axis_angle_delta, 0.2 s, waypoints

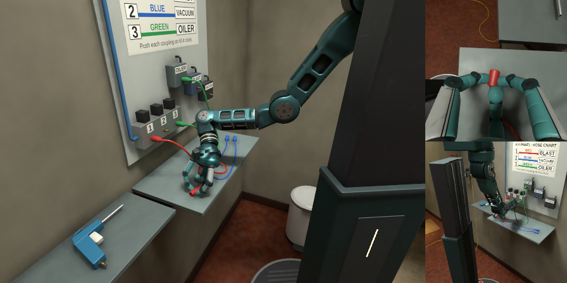R 46 456 9, -41 38 -83, 82 56 -15, 19, tips 0 -22 148, 9 5 147, 18 -11 99. Base. Camera -584 418 502, 89 -3 -45, -5 -100 -2

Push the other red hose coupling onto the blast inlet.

position: 0.0 0.0 -0.1; rotation: 0.17 -0.93 -0.31 0.1; gripper: 0.4; thumb: 0.0 2.2 -1.1; index: -1.7 -1.0 -1.3; middle: 0.0 0.0 0.0
base: 0.0 0.0 0.0
